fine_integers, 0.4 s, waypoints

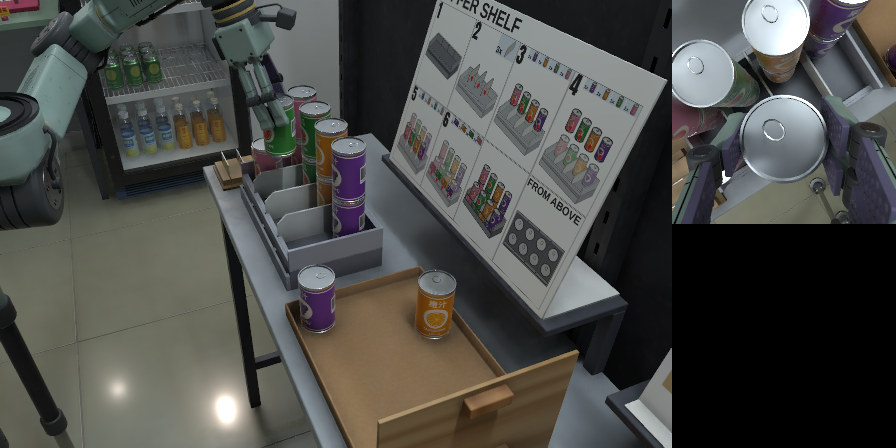R 617 73 246, 28 -19 -94, -55 -83 0, 52. Base. Camera 385 -776 655, 29 75 -59, 93 -37 -1
61706,7324,24561,28670,-8626,5071,5184,0,0,0

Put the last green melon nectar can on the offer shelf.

61947,10543,17300,27155,-11830,4790,4356,8,2,1
